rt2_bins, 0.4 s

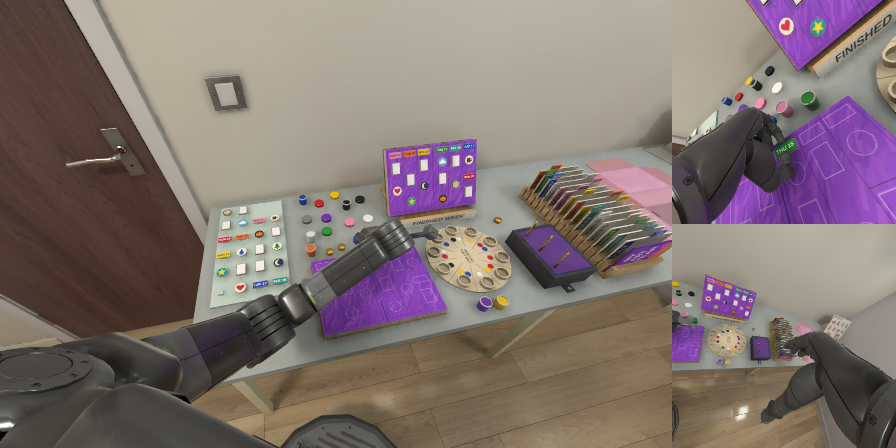R 365 -320 583, 0 0 -100, 100 0 0, 96, tips 15 -12 123, 21 106 124, 4 106 125, -13 107 122, -28 104 102. L 547 89 21, -2 0 -100, -85 -53 2, 5, tips 18 -32 106, 18 -60 108, 6 -43 69, -10 -41 61, -21 -40 55. Base. Head 20 46. Camera 75 26 643, 64 24 -72, 35 -94 -1

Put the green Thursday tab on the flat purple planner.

0 128 128 128 128 128 128 0 128 128 128 128 128 128 128 128 128 128 128 128 128 128 128 129 127 127 128 128 128 231 129 131 129 128 123 129 128 128 128 128 128 128 128 128 128 128 128 128 128 128
